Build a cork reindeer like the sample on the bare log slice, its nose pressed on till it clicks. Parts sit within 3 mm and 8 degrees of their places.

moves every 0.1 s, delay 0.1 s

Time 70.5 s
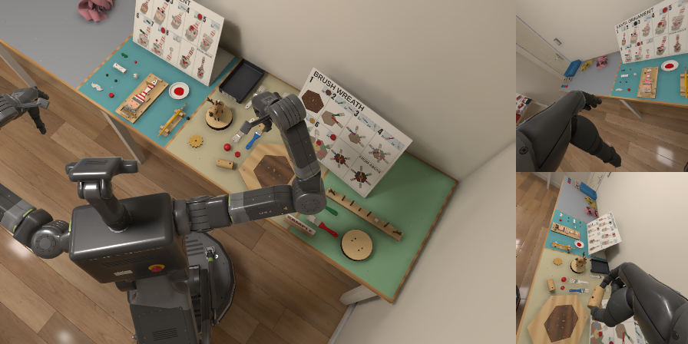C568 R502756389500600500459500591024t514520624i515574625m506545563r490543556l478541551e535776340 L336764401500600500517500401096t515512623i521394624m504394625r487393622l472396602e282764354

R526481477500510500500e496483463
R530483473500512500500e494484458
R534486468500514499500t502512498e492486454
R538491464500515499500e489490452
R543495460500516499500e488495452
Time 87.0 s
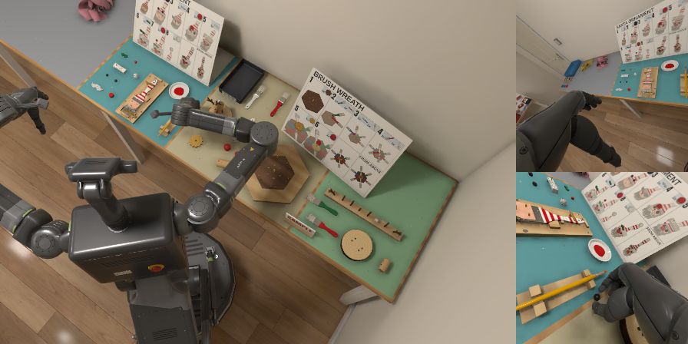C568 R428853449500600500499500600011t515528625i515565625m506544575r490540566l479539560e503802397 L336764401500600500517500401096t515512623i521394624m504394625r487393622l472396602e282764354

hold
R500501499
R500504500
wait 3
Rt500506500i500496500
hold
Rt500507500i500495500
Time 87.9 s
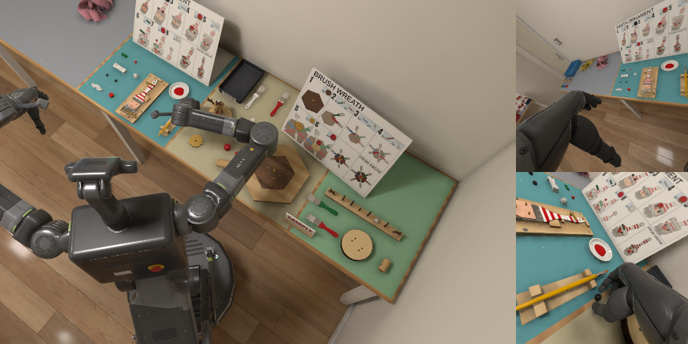C568 R428853449500600500499500600011t515528625i515564625m506544575r490540566l479539560e503802397 L336764401500600500517500401096t515512623i521394624m504394625r487393622l472396602e282764354

Rt500507499i501495500
Rt500507499i501495500
Rt500503499i500498499
Rt501507498i501495498m500500498r500500498l500500499
Ri501494498m500500497r500500497l500500497
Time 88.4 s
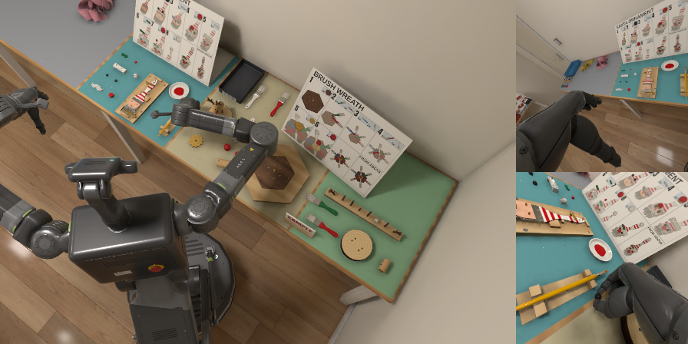C568 R428853449500600500499500600003t515533625i516560626m506543574r490540566l479539560e503802397 L336764401500600500517500401096t515512623i521394624m504394625r487393622l472396602e282764354

Rt501508498m500500497r500500497
Rm500500497r500500497l501500497
Rt501507498m500500497r500500497
Rm500500497l500501498
hold
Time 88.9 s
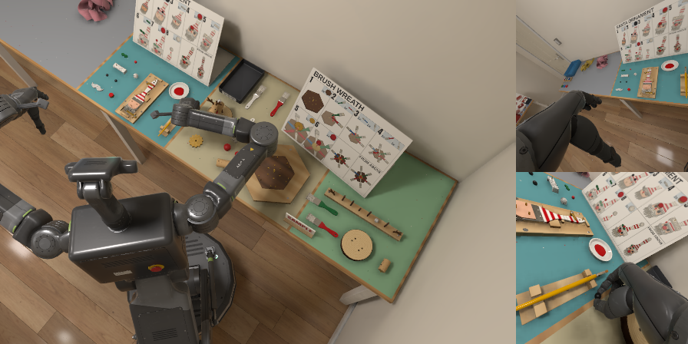C568 R428853449500600500499500600002t515535625i516559625m507544570r490540562l479540556e503802397 L336764401500600500517500401096t515512623i521394624m504394625r487393622l472396602e282764354

R500498499m500500497r500501498l500501498
R500489499
R500477499t501505499r500501499e500488501
R500465499t501504499i500496499m500500501l500500501e500482501
R501460499r499501501
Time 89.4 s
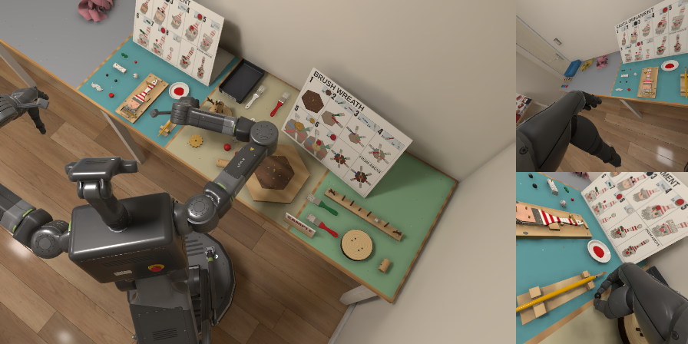C568 R427850449500600500499500600001t515535624i516559625m507544566r490541559l479541553e503800397 L336764401500600500517500401096t515512623i521394624m504394625r487393622l472396602e282764354

R500459499
R501459499i501496499r500500501
R503458495
R508461489500498500500
R518470476500495500500e521487483
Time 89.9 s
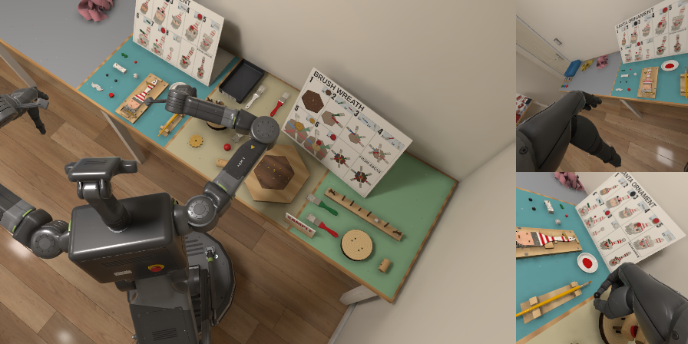C568 R428830449500600500499500600001t515535624i516559625m507544567r490541560l478541555e503792397 L336764401500600500517500401096t515512623i521394624m504394625r487393622l472396602e282764354

R529482464500493500500
R537492458500491500500
R541497459499490500500
R545500463499489500500
R548500468499489500500
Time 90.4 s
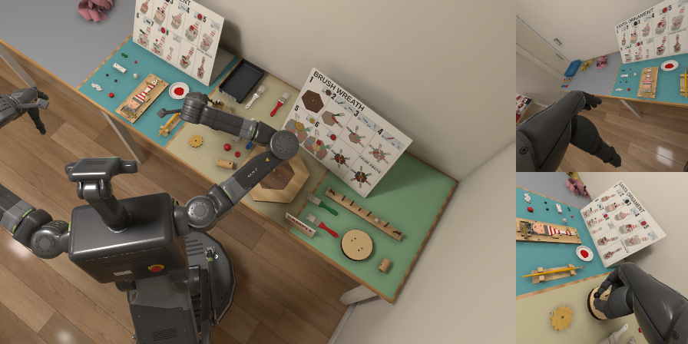C568 R440821434500600501488499599001t515535624i516559625m507544568r490541560l478541555e519790382 L336764401500600500517500401096t515512623i521394624m504394625r487393622l472396602e282764354

R551499472500489500500t501505499i500495498
R552499474500489500500t501504499
R552499475500490500500i500496499
R552499475499490499500
R552499475499489499500e507509436
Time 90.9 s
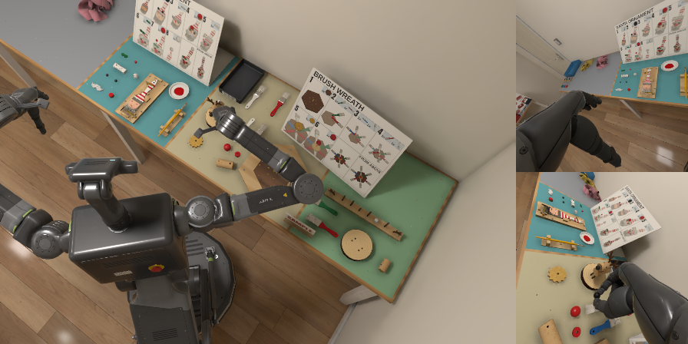C568 R468821418500600501468499595001t516535624i516558625m507544568r490541560l478541555e536793347 L336764401500600500517500401096t515512623i521394624m504394625r487393622l472396602e282764354

R551499475500489500500
R553499476500489500500
R553499478500489500500
R556499484499489499500e496509469
R556499489499489499500e497510483
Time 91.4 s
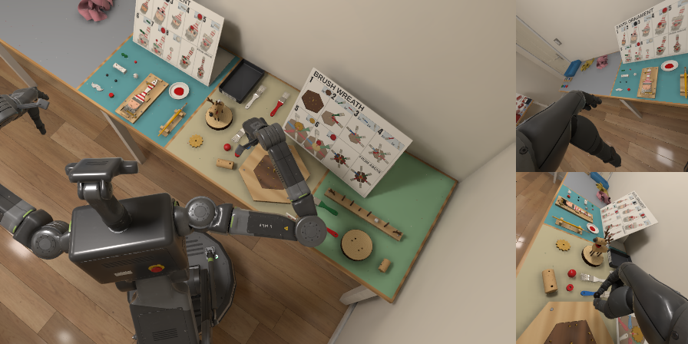C568 R495821405500600501451499587001t516535624i516558625m507544568r490541560l478541555e536797317 L336764401500600500517500401096t515512623i521394624m504394625r487393622l472396602e282764354

R556499496500490499500
R553501500500491499500
R542500502500493499500
R528502501499495499500i501495498
R512501500t500505499i501494498
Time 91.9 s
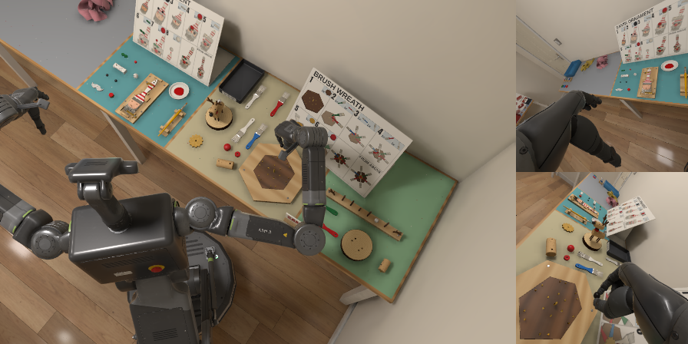C568 R522821403500600501437499578001t516535624i516558625m507544568r490541560l478541555e535799314 L336764401500600500517500401096t515512623i521394624m504394625r487393622l472396602e282764354

R503500500500499499500t500504499i501496499
hold
hold
hold
hold
